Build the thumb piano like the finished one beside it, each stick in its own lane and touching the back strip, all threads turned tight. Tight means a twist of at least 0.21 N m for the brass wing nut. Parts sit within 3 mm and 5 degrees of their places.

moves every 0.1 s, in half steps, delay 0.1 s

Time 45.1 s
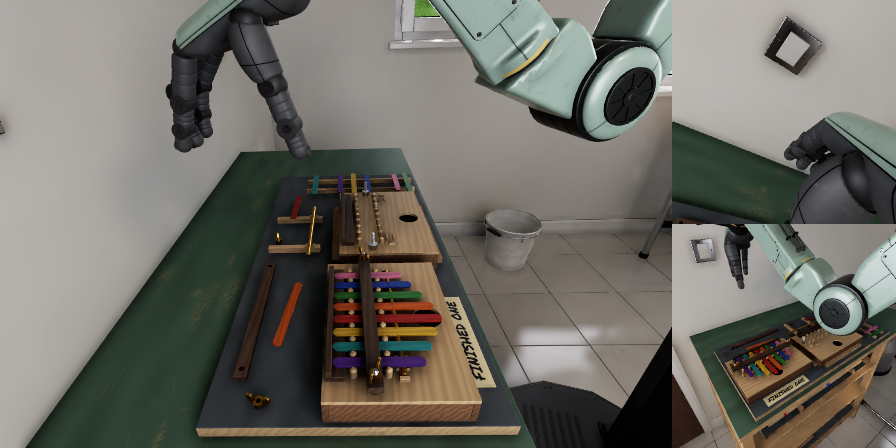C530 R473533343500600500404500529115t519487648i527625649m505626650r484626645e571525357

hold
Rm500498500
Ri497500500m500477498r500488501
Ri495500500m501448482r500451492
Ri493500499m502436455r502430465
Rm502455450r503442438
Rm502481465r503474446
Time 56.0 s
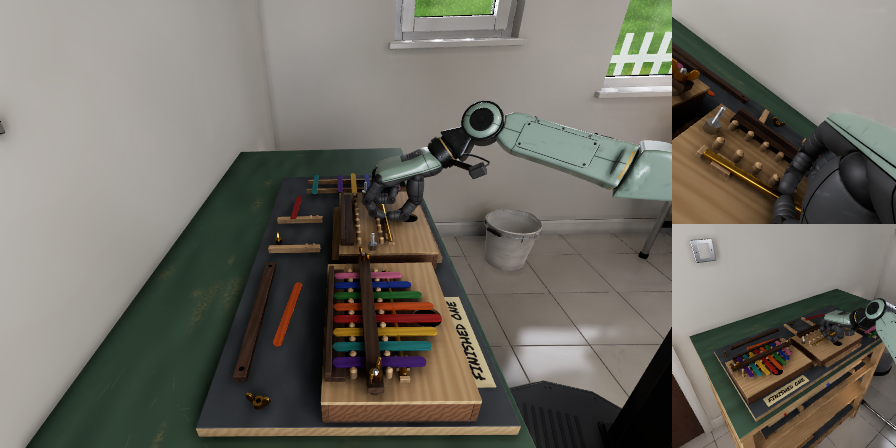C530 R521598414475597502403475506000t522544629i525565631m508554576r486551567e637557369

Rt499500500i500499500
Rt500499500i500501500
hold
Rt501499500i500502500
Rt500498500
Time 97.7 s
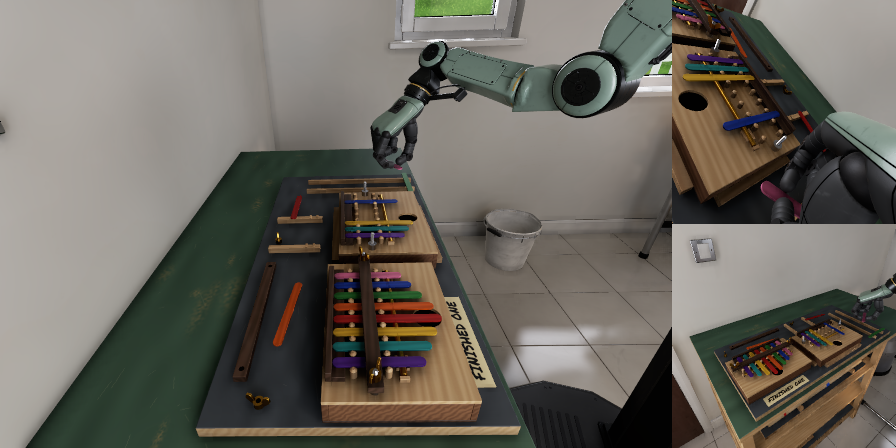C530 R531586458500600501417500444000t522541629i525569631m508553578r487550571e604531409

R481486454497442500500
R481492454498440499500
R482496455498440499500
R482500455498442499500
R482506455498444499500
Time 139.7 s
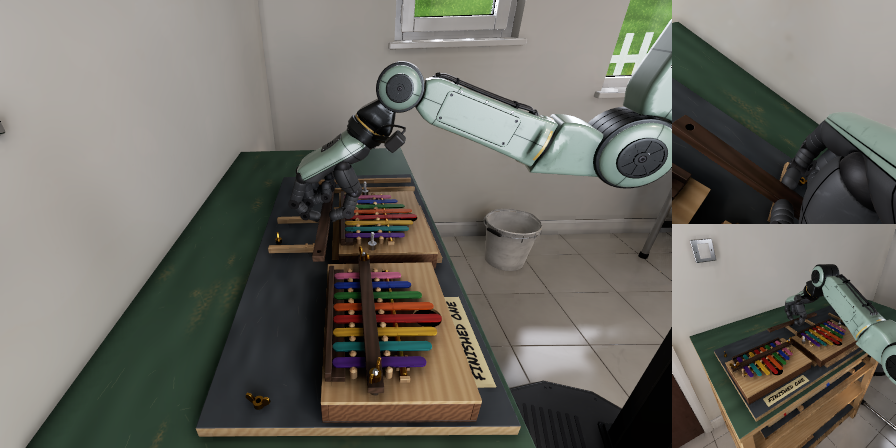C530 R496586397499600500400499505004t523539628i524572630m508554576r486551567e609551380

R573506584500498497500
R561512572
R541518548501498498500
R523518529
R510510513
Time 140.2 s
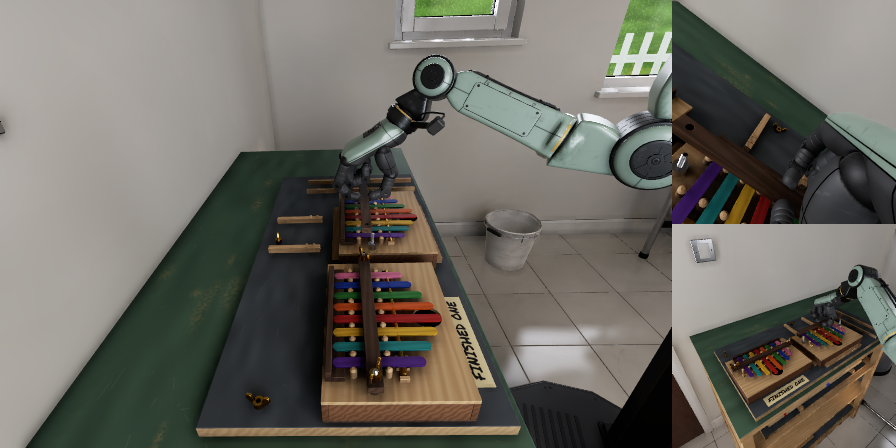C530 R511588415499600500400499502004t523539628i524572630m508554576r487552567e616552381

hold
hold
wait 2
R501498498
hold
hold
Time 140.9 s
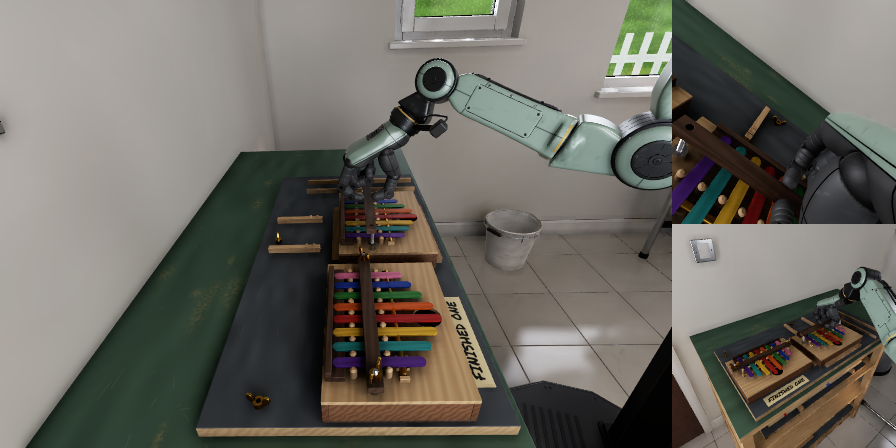C530 R513589416500600500400500502004t523539628i524572630m508554576r487552567e617552381

R502504501499498502500
R503508502498496503500
R502510504
R502512501
R500514500
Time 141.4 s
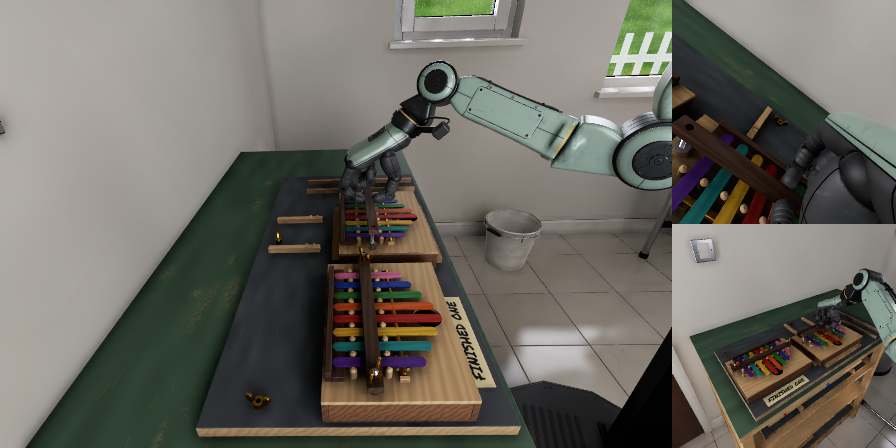C530 R513590417499600499400499501004t523539628i524572630m508554576r487552567e617552381

R500518500
R500518500
R500518500
hold
Ri501494497
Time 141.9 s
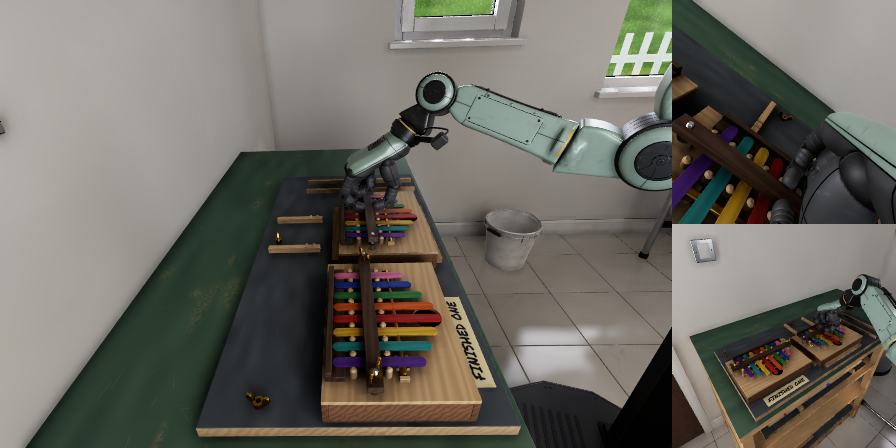C530 R513596417499600499400499501004t523539628i524572630m508554576r487552567e618552380

R500500500t500505499
hold
Rt500504499i501495498
Rt500501499i500498499
Rt500500499i500501500
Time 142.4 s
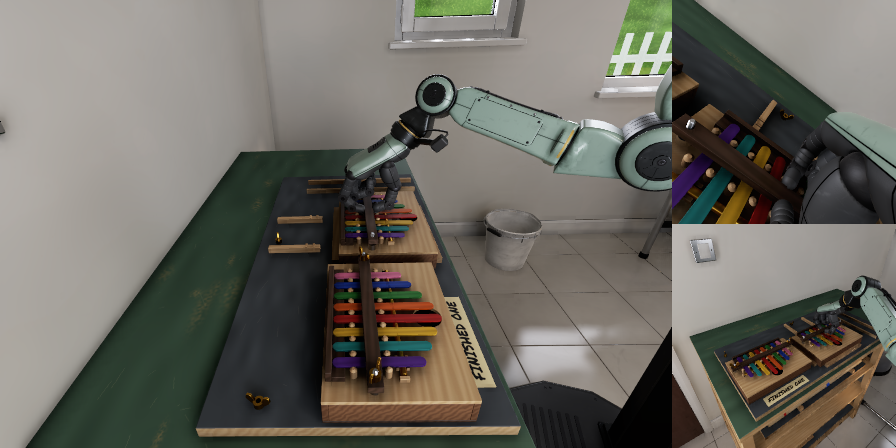C530 R513596417499600499400499501005t522539629i524572630m508554576r487552567e618552380

Rt500499500
Ri500501500
Rt501499500i500501500
Rt501497500i500503499
Rt500496499
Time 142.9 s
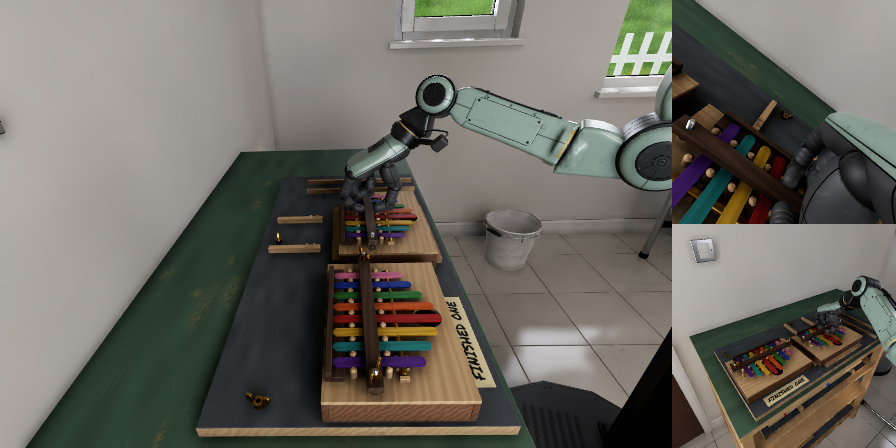C530 R513596417499600499400499501007t523537628i524574631m508554576r487552567e618552380

Rt499498500i499503500m500499505r500498504
Rm500499507r500499506
R498496499m500500507r500499507
R494478498500498500500m499500507r500499507
R484460500m499499506r500499506
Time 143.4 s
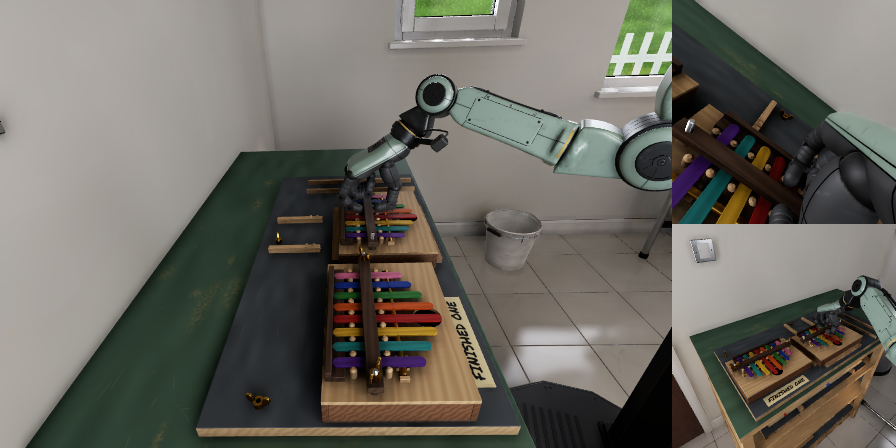C530 R513595417499600499400499500011t522535628i523577630m508553583r487550574e617552381

R454456499500494500500m500499505r500499504
R420464497500488497500
R397484497500486497500
R388506495500484500500
R396522496502486501500
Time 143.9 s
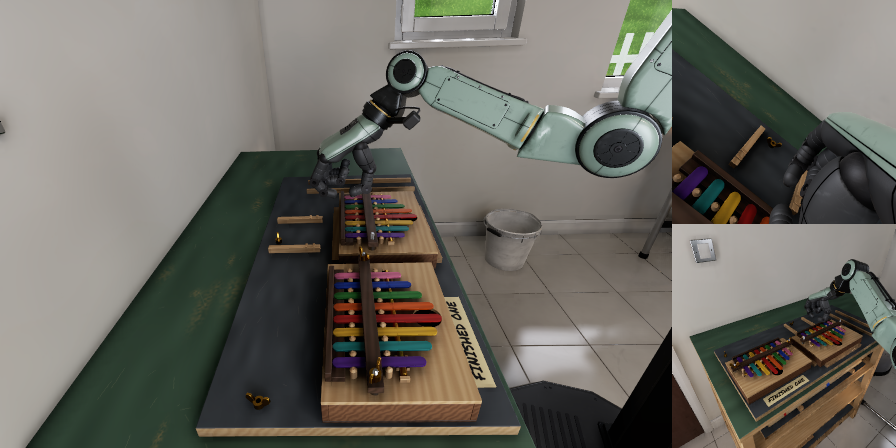C530 R494587416500600499400500491011t522535628i523577630m508552589r487549579e597546389

R407528497502488501500
R418532496500488503500
R427534498500490503500
R437538498502492501500
R454534499500494503500
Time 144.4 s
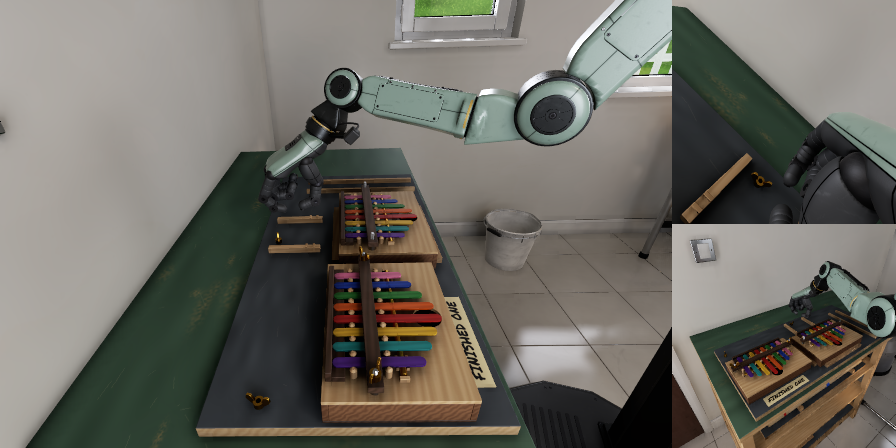C530 R470595415501600500402501480011t522535628i523577630m508552589r487549579e576535395

R473530499
R490518500
R497506500502500501500
hold
hold
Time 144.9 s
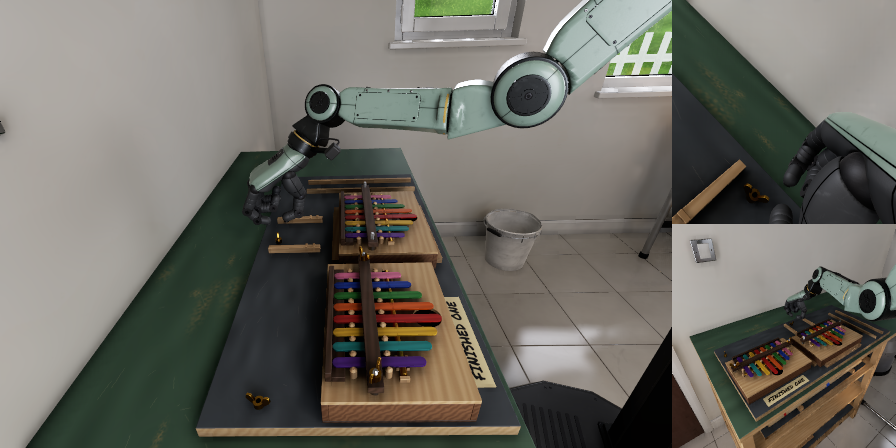C530 R464600415500600500403500477011t522535628i523577630m508552589r487549579e572532396

hold
hold
R501518493t500503500i500497500
R498536486500502500500t500502500i500498500
R499538489t501508497i501492497m500500498r500500498
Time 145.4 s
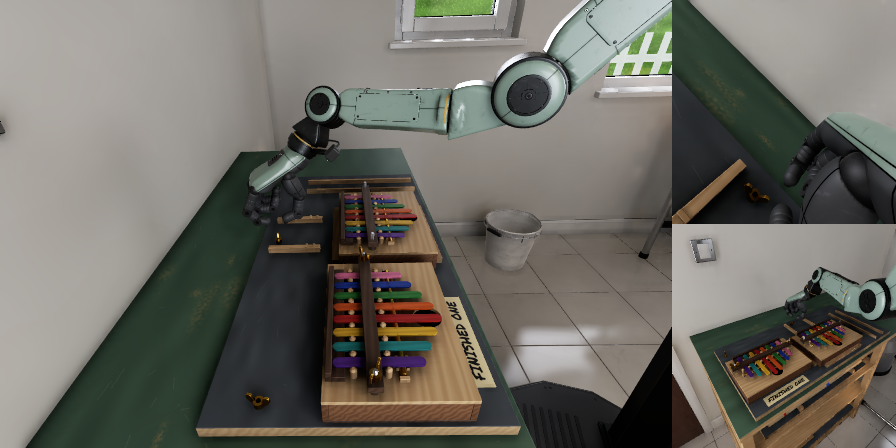C530 R464603414500600500403500478009t522536629i524576630m508552589r487549579e572532395

R498530496t500501500i500498500m500500501r500500501
R498518499t500500499i500499500m500500501r500500501
Rt500505498i501494498m500500498r500500499
Rt500500501i500501501m500501500r500500501
Rt500501501i500498500r500499500
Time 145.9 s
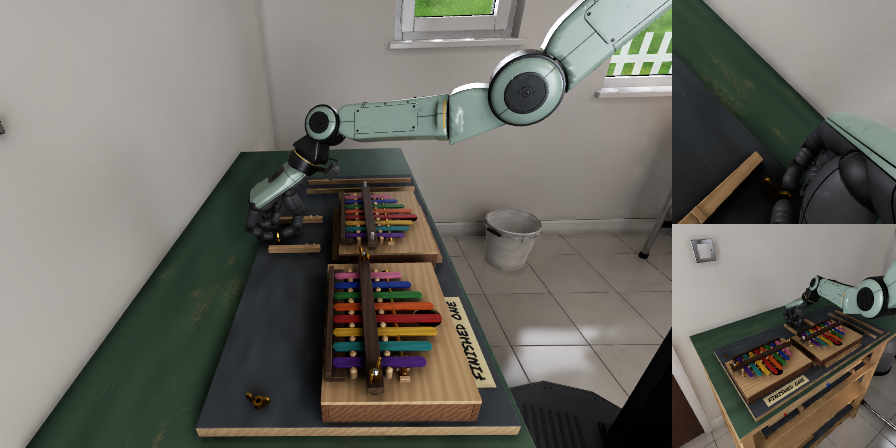C530 R464609413500600500402500478003t522540627i524571629m508552589r487549579e571531395

Rt500498502i500501502r500500501
Rt500503501i500496501
Rt500504501i500496501
Rt500505500i501495500
Rt500504500i501495500
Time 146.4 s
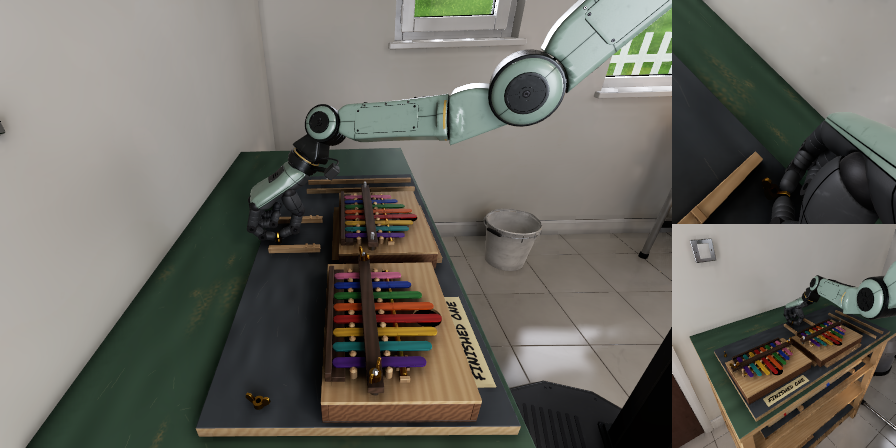C530 R464608413500600500402500478000t522544629i525567631m508553589r487549580e571531395

Rt500504500
Rt500500499i500499499
Rt500501498i500498498m500499498r500500498
R502496501m500499496r500500496
R505478504t500502499i500497499
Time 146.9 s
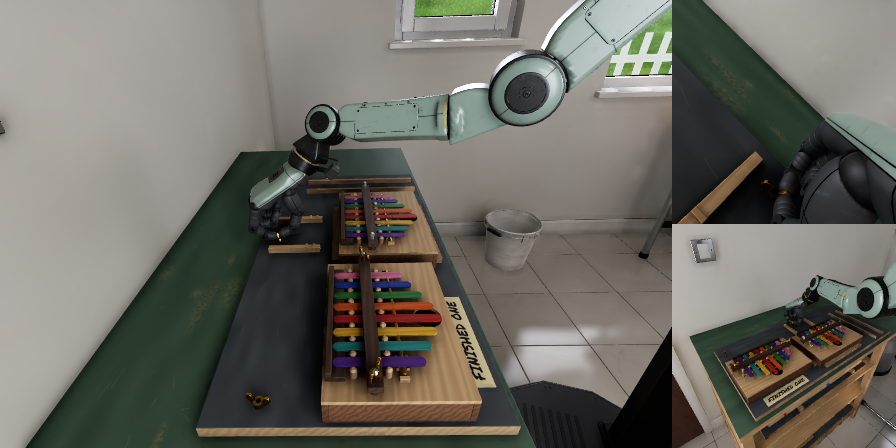C530 R464608413500600500402500478000t522545628i525564630m508553588r487549578e571531395

R509458507500498500500m500500496r500500497
R526440518499494502500r500501497
R546434532499488502500m500500498
R565438547499484502500
R579448558498482503500
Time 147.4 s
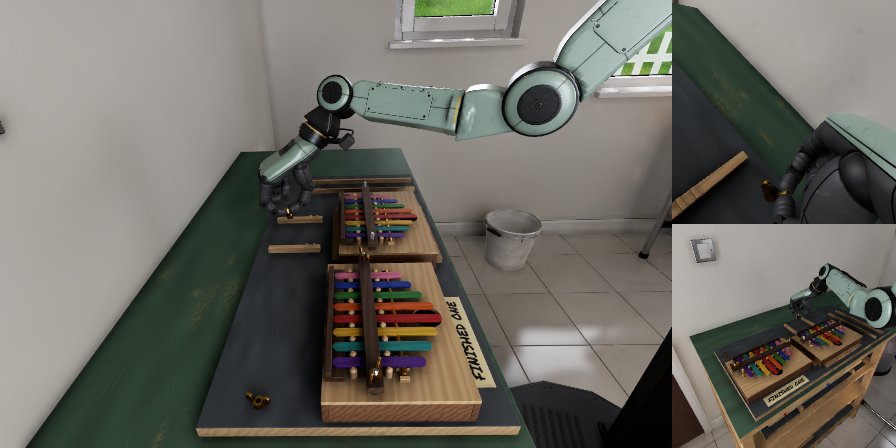C530 R474593420498600500404498470000t522545628i525564631m508552583r487550573e580536397

R587462564498480503500
R590472567499478502500
R591482568499476502500
R590492567499478502500
R584500562499480502500
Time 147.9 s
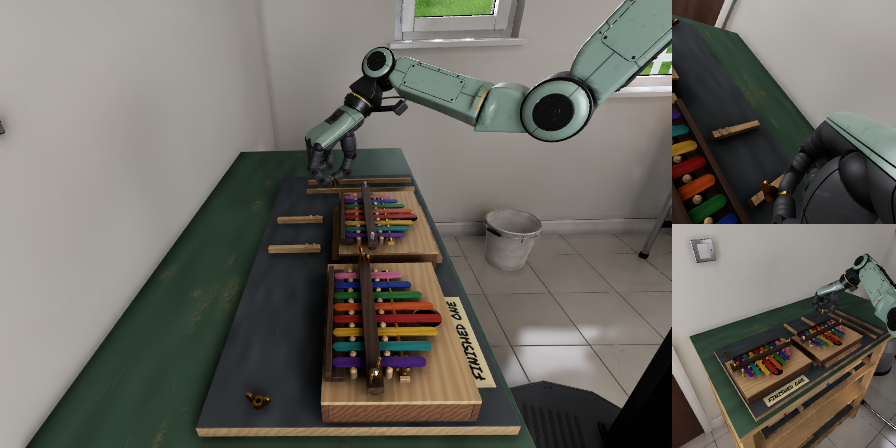C530 R498586438494600499412494452000t522545628i525564631m508552583r487550573e592540404

R573506553500482500500
R551514538500486500500
R531518522500492500500
R514512511
R505504504
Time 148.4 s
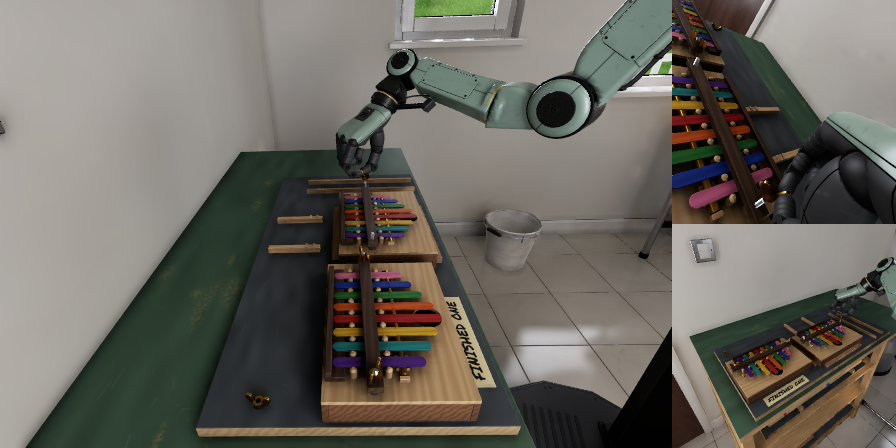C530 R510588447492600498418492443000t522545628i525564631m508552583r487550573e596541408

hold
hold
R500504497
R500508497500500497500
R500510497
R500510500500500500500
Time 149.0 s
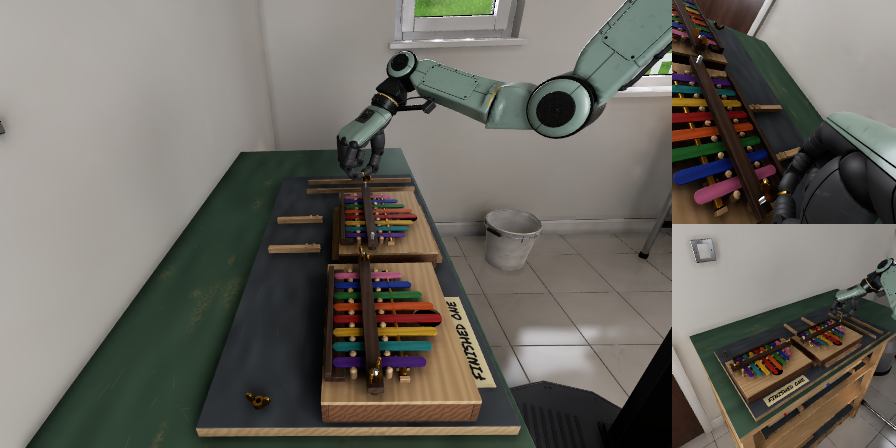C530 R510589447494600498418494443000t522545628i525564631m508552583r487550573e596540408

R500512500
R500514500
hold
R501506498
hold
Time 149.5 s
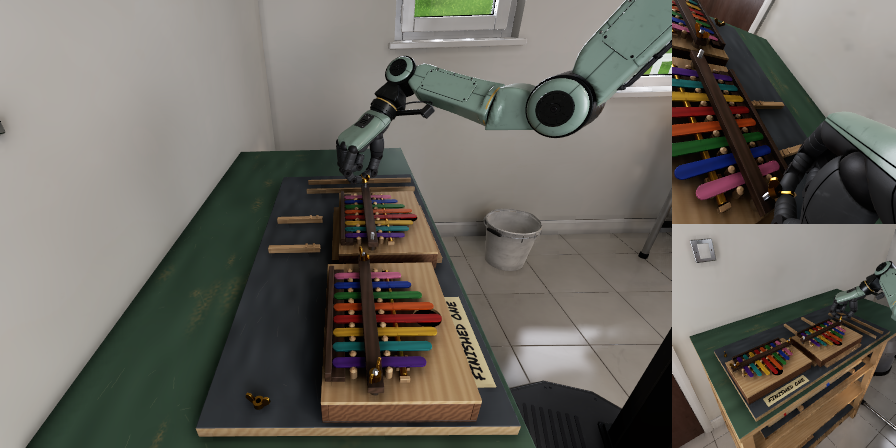C530 R510592447494600498418493443000t521545628i525564630m508552583r487550573e596540409

hold
R502496497508500506500
R504490495515498510500
R504490495523498513500
R502492497526498516500
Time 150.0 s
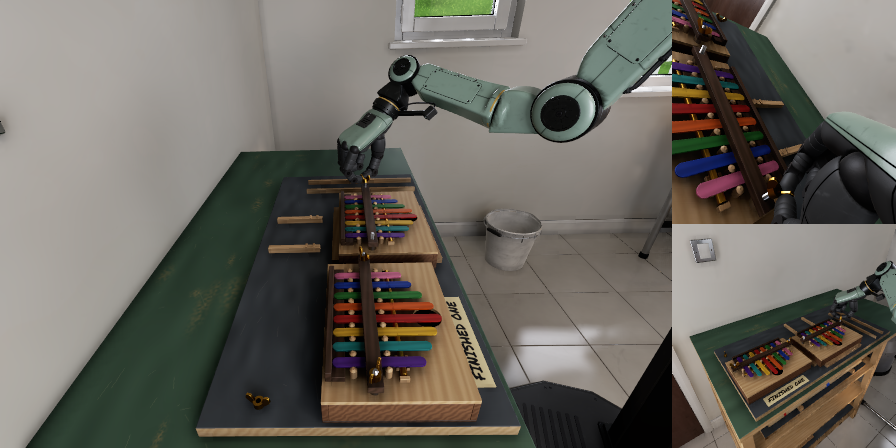C530 R510591447490599503418494442000t521545628i525564631m508552583r487550573e598542406

R501494498527498517500
R501494498527498517500
R501496498526498516500
R501496498523498513500
R501498498514498508500
